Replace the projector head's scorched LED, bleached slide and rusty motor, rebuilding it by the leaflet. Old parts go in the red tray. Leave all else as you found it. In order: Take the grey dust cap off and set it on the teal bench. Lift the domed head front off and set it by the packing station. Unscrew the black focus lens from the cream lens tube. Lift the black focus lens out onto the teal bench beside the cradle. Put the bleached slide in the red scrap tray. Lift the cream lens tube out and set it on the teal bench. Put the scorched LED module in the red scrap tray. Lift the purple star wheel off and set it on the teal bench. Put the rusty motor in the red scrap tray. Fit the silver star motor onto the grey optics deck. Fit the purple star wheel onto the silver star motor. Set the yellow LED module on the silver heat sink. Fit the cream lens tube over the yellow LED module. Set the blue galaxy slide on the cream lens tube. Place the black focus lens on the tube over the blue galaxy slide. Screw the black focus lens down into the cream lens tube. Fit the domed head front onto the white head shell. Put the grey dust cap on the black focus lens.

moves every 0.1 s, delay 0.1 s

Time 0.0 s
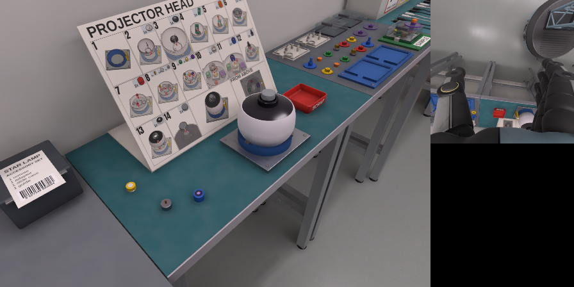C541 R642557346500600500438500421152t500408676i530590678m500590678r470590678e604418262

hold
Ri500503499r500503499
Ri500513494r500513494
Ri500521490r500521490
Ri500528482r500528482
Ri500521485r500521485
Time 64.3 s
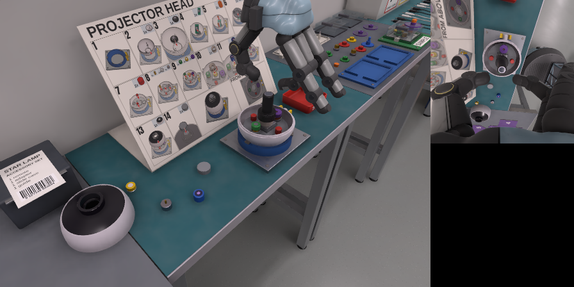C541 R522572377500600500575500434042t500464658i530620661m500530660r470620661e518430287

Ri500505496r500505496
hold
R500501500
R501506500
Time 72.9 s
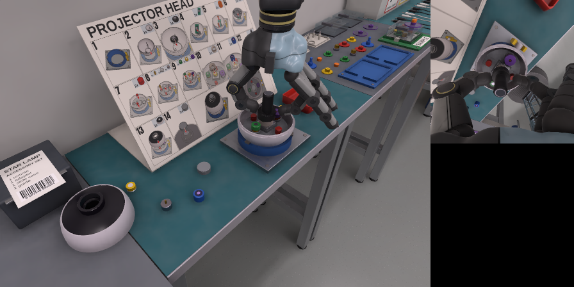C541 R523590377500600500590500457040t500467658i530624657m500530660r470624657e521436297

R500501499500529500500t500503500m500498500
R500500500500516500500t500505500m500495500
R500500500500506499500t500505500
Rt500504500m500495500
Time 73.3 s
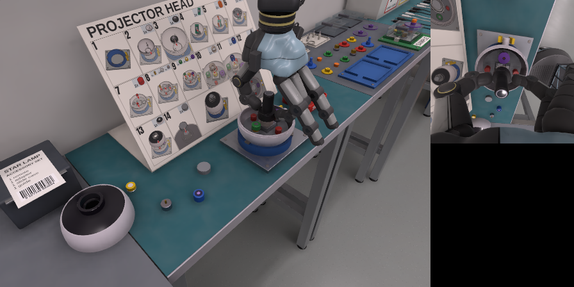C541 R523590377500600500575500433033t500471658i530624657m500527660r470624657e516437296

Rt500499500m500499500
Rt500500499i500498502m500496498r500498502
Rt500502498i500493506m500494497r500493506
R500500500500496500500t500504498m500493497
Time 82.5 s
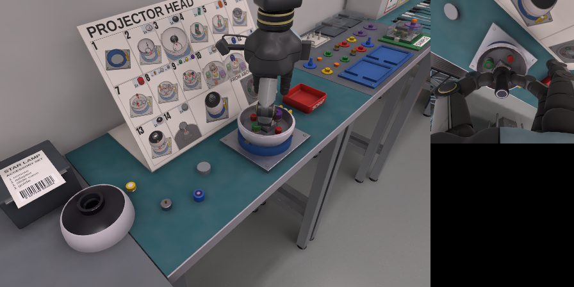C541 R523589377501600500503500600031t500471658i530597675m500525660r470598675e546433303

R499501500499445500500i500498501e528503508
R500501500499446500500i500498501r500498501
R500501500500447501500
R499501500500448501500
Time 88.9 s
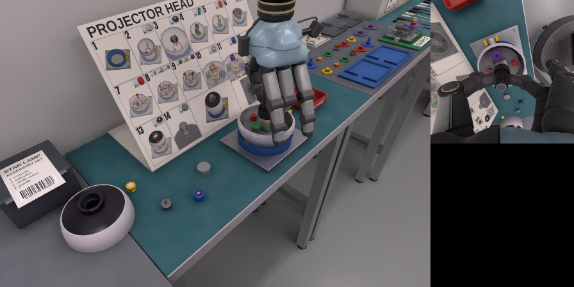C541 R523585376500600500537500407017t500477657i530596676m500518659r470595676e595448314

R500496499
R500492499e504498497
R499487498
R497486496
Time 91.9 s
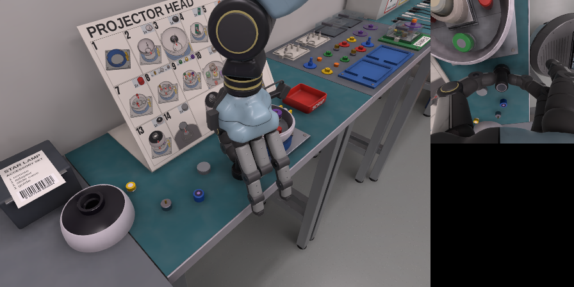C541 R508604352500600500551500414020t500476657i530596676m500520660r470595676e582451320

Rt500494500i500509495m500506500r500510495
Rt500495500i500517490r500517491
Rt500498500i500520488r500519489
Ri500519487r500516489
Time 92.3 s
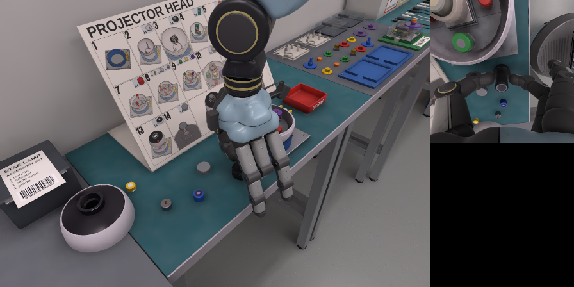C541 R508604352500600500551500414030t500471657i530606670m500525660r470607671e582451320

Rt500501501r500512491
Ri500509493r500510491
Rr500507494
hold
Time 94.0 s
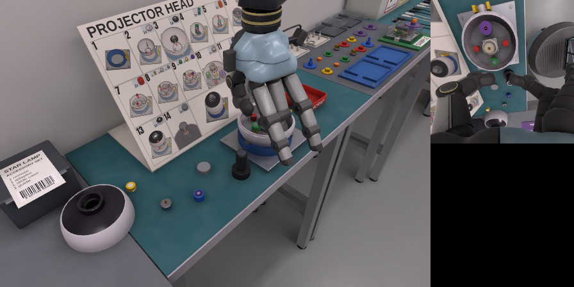C541 R518583368500600500551500414026t500474657i530625656m500523659r470623658e595447313

R516497528t500501501i500500501m500500501r500501499
R510503516t500501500m500499500
R504504507t500503499i500498502m500497499r500499501
Rt500500499i500500499m500499500r500501499
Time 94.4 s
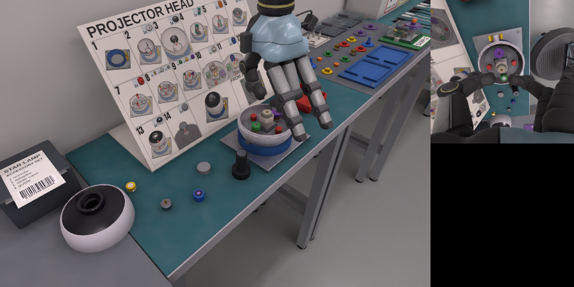C541 R523583376500600500551500414023t500475658i530624658m500522659r470624658e597450315

R500500500t500502499i500499500m500497499r500499501
Rt500500501i500502498m500501501r500501499
Ri500505496
R500504499i500505496
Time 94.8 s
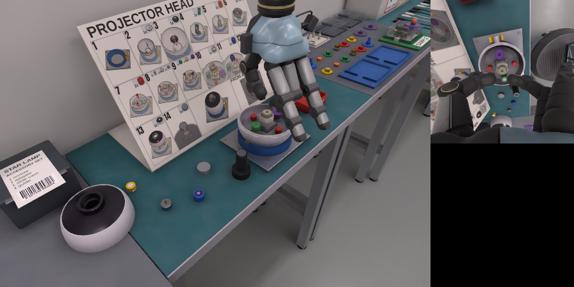C541 R523583377500600500551500414021t500476658i530621660m500520660r470623658e597450314

R501508499i500504496
R501512500i500501499
R501513500500501500500i500501499
R500512499i500503497
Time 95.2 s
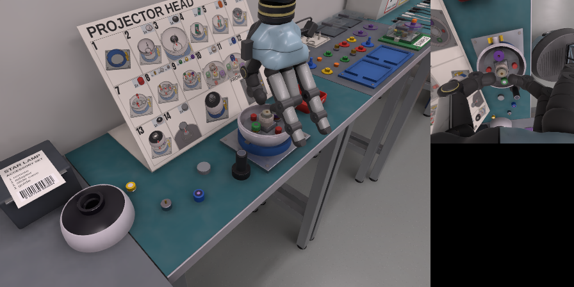C541 R523587376500600500550500414022t500476658i530623659m500521660r470623658e597451316

R500509499t500502499i500502498m500499500
Rt500506499m500495500
R500501500t500505500
Rt500504500m500495500
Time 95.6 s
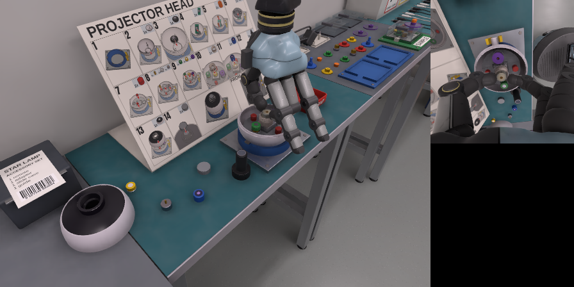C541 R523589376500600500550500413015t500479658i530622660m500518660r470623658e596452317

Rt500503500m500495500
Rt500499499m500499499r500501499
Rt500501499i500501499m500496498r500499500
Rt500502498i500498502m500496497r500496503
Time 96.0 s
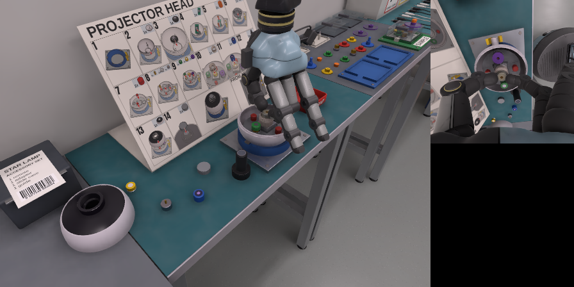C541 R523589376500600500550500413013t500479658i530622660m500516660r470622659e596452317

Rt500503498i500496503m500495498r500495504
Rt500504498i500495504r500496503
R500496500i500494505m500494497r500497502
R500491500t500505498i500496503m500493497r500497502
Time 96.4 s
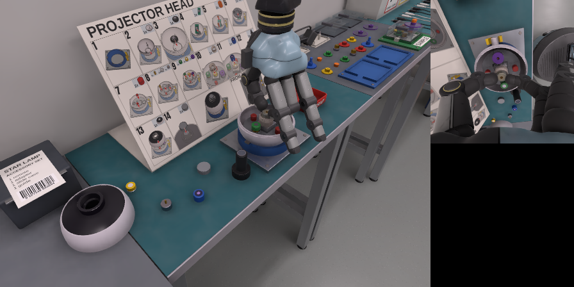C541 R523589376500600500550500414013t500480658i530614666m500516660r470612668e596452317

R501486502i500496503r500498501
R504485505
R512489517i500497502m500492497r500501499e511503499
R521494529500502500500e514511504
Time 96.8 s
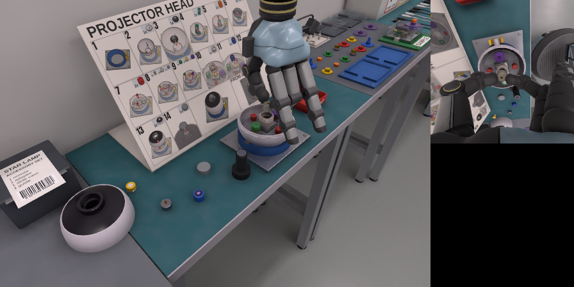C541 R525583379500600500550500414013t500480658i530610669m500516660r470604673e598451315

R528501540500503501500
R531505545500503500500i500498501r500504497
R533510546500503500500
R532514546501504500500i500497502
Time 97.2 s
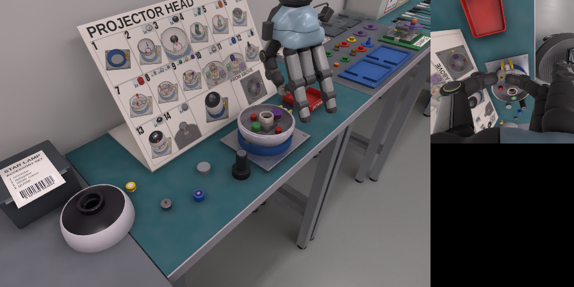C541 R537585397500600499547500412013t500480658i530607671m500516660r470602674e603459320

R530518541501504500500i500496502
R525520535501503500500e506528516
R516520524e504522512
R508516512501501499500i500497502e501514508
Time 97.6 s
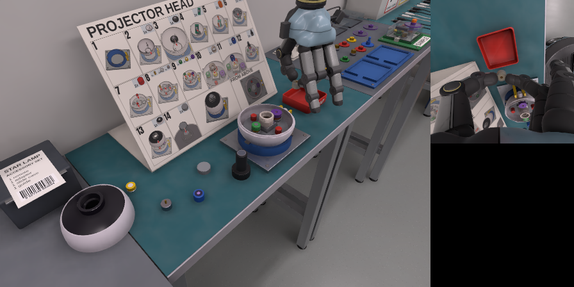C541 R547593411499600499543500410013t500480658i530603673m500516660r470602674e606471326

R502508504501501499500i500496502
hold
Ri500499500
Ri500498500
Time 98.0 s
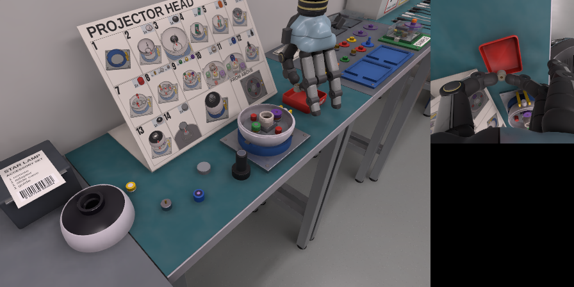C541 R548595413500600500542500409013t500480658i530599675m500516660r470602674e606472327

hold
Ri500496502
R500503500
R501507500
R501512501
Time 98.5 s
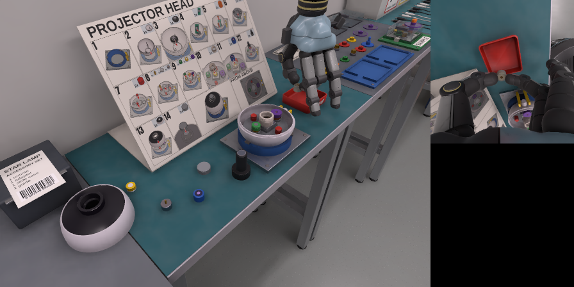C541 R548596413500600500542500409013t500480658i530596676m500516660r470602674e606473328

R501516501
R500516500
R500513500
R500507500t500503499m500496498r500503498
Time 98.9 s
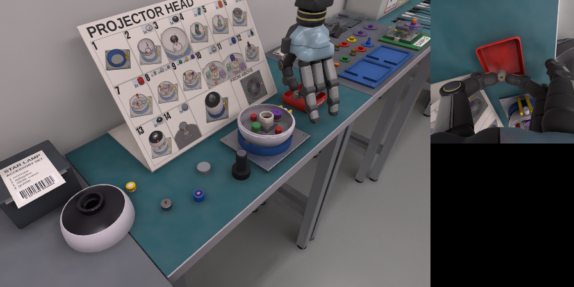C541 R548602413500600500542500409013t500480658i530595676m500516660r470602674e605476329

Rt500499500m500499500r500501500
Rm500501500
hold
Rt500498500i500502499m500502500r500502499
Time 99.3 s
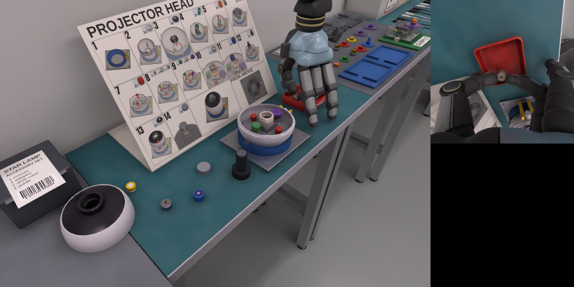C541 R548603413500600500542500409013t500479658i530595676m500516660r470602674e605476330

Ri500515491m500504500r500512492
Rt500499500i500517490
Ri500516490r500516488
Ri500515490r500510492
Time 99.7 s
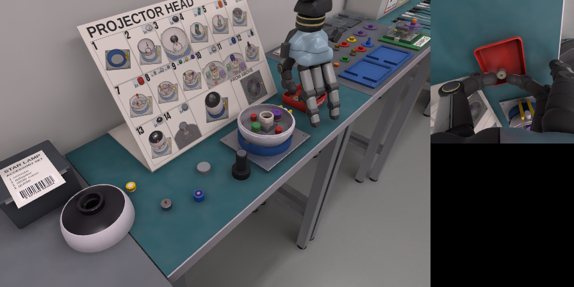C541 R548603413500600500542500409018t500478658i530608669m500519660r470610669e605476330

Ri500512491
Ri500510492r500505496
Ri500506495
Rr500504497
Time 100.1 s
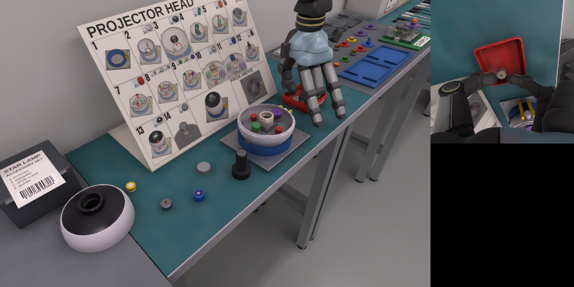C541 R548603413500600500542500409019t500478658i530621660m500520660r470615665e605476330

R500497499t500497500m500503500r500505496
R500492499t500494500m500507500r500505496
R499486492t500493500m500507500r500505495
R497482481500499500500r500505496
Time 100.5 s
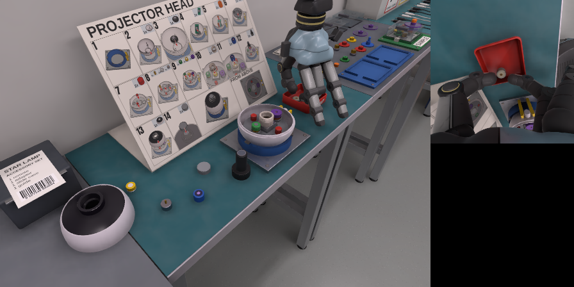C541 R548601413500600500542500409026t500475658i530625657m500524660r470621661e606474328

R494479469500498500500
R488478461500497500500
R483480457500497500500r500504496e502470479
R478481457e498473481
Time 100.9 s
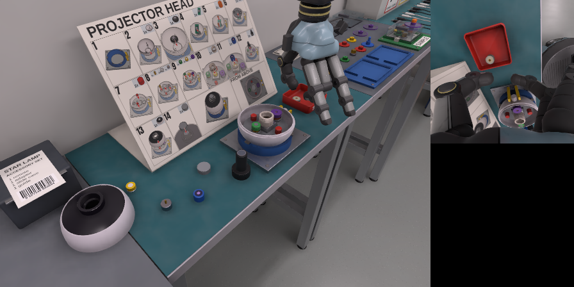C541 R546594402500600501544501410033t500471658i530625657m500527661r470622659e606465322

R474483459499498500500r500503497
R468484462499497500500r500504496
R465487467499497500500r500503497
R464490474499497500500r500505496
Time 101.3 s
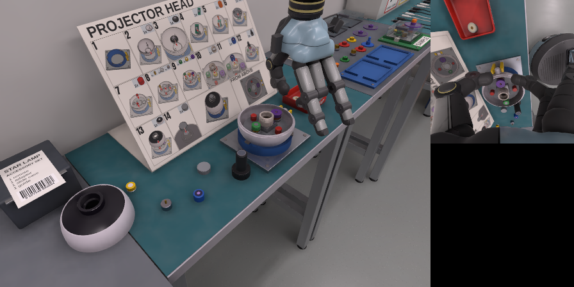C541 R534586383500600501548501412033t500470658i530625657m500527661r470622660e602451314

R470496482
R480501491499498501500r500504497
R490503496r500501499
hold
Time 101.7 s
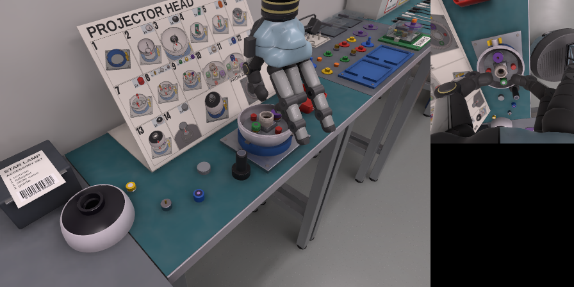C541 R523585376500600501550501414033t500470658i530625657m500527661r470626656e597450315

R499501499500500500500r500499501
Rr500501499
hold
R500502500r500501499
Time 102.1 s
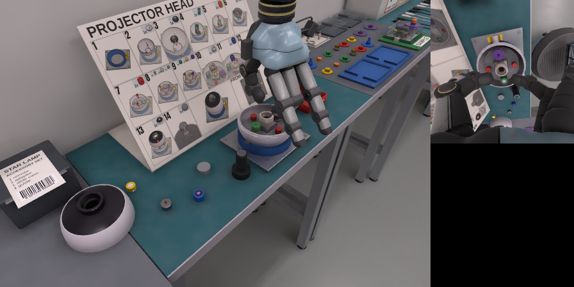C541 R523585376500600500551500414033t500470658i530625657m500527661r470624658e597450315

R501506500
R501512500
R501516500e501510508
R500516500e501510508
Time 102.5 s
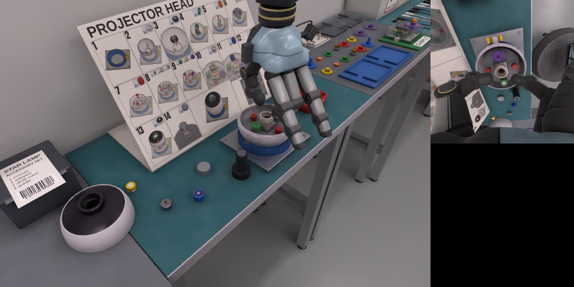C541 R523589376500600500551500414033t500470658i530625657m500527661r470623658e597452317

R500512500500501500500
R499506500t500504500m500496500
R499502500500500500500t500505500m500494500
Rt500505500
